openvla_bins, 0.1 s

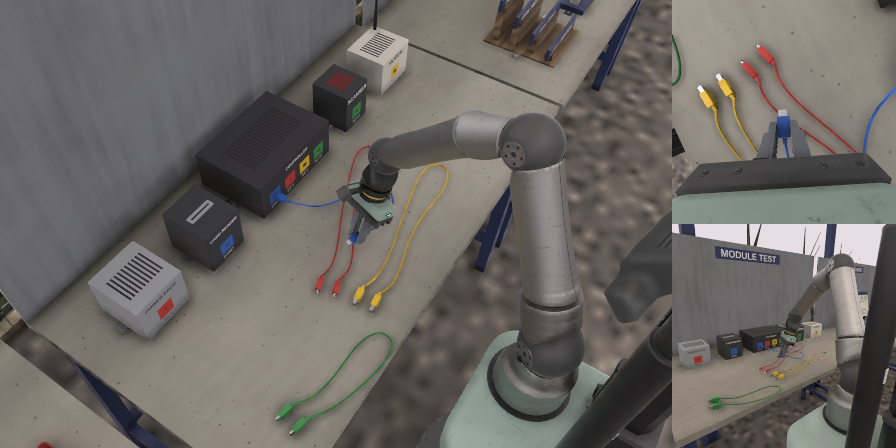R 49 24 1437, -25 73 64, -62 -63 47, 17. Camera 1217, 1 -61 -79

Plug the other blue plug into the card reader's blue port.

112 129 121 128 141 146 18
